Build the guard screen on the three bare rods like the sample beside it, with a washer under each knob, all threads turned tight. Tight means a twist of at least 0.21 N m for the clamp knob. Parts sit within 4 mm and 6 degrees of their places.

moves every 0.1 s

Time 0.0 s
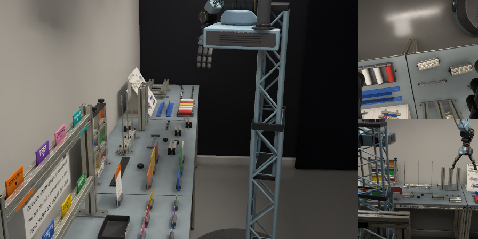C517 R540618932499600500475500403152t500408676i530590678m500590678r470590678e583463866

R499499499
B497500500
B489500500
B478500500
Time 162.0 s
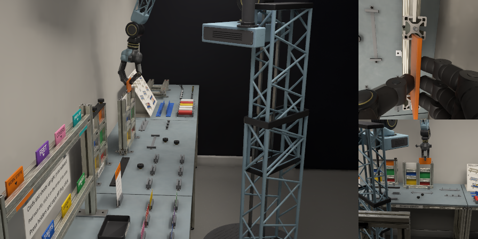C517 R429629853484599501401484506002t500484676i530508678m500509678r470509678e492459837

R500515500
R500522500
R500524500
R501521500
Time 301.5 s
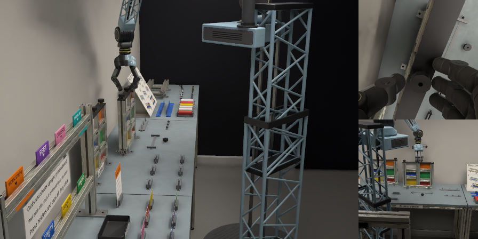C517 R428634835500600500596500529038t500469676i530529678m500530678r470529678e468474777

R502499500500452500500
R502500500499451500500
R501500500499450500500
R500499501499450501500e506491524
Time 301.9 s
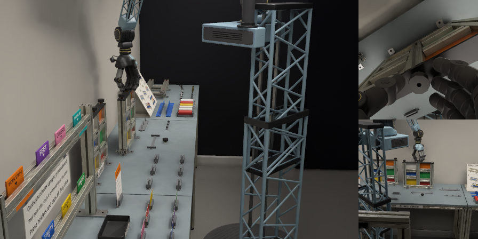C517 R428634834500600500551500586038t500469676i530529678m500530678r470529678e471469787

R500499500500450501500
R501499500500449500500
R501500499500449500500
R500500501499450500500
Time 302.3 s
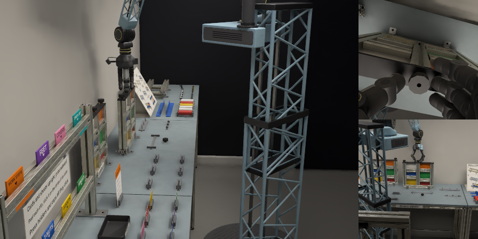C517 R428634834500600500478500598038t500469676i530529678m500530678r470529678e473465797

R500499501499450500500
R500499500500450500500
R501500499500450500500
R501500500500450500500
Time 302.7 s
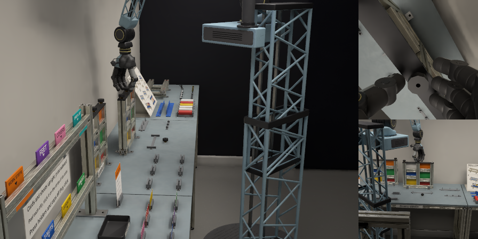C517 R428634834500600500417500556038t500469676i530529678m500530678r470529678e476464807

R500500501499450500500
R500500500499450500500
R501500500500450500500
R501499500500450500500
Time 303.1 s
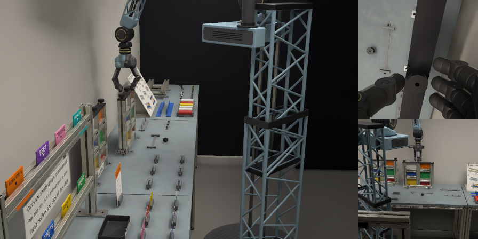C517 R428634834500600500401500485038t500469676i530529678m500530678r470529678e480463817

R500499500500450500500
R500500501500450500500
R501500500499450499500
R501500499499450499500
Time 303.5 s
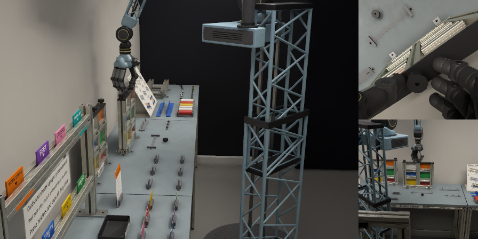C517 R428634834500600500439500421038t500469676i530529678m500530678r470529678e484464828

R500500500500450500500
R500500500500450500500
R500500500499450500500
R500500501499450500500
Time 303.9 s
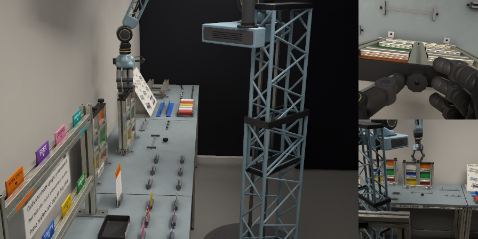C517 R428634833500600500509500400038t500469676i530529678m500530678r470529678e488466838

R500500501500450500500
R501500500500450500500
R500500499499451500500t500502500i500498500m500499500r500499500
R500500501499461500500t500505500i500495500m500495500r500495500
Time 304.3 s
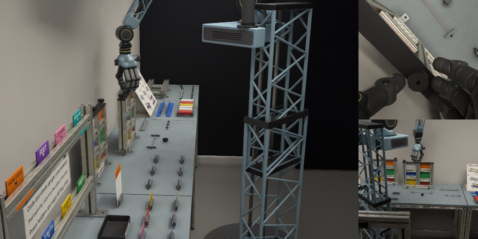C517 R428634833500600500573500432037t500469676i530528678m500529678r470529678e493470848

R499500502500475500500t500508500i500492500m500492500r500492500
R498499501500488500500t500511500i500490500m500489500r500490500
R499499500500496500500t500502500i500499500m500499500r500499500
Rt500509496i500497498m500494497r500498498
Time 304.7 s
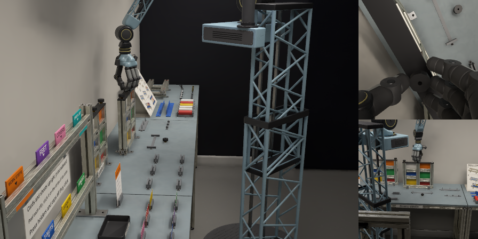C517 R427634834500600500583500445028t500475676i530521678m500527679r470521678e494472852

Rt500519490i500493496m500487494r500493496
R500500500500502500500t500527486i500487495m500481493r500487495
R501499499500518500500t500523489i500491497m500482494r500491497
R502499499500537501500t500525489i500492498m500478493r500492498
